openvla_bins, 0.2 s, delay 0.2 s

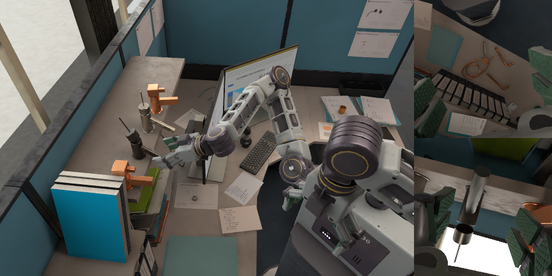R -148 53 1037, -82 18 54, -28 69 -67, 80. L 222 176 607, 1 71 71, 61 55 -56, 112. Camera 837, -1 -71 -71

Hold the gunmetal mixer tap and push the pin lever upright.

128 128 128 128 128 128 182 128 128 128 128 128 128 255
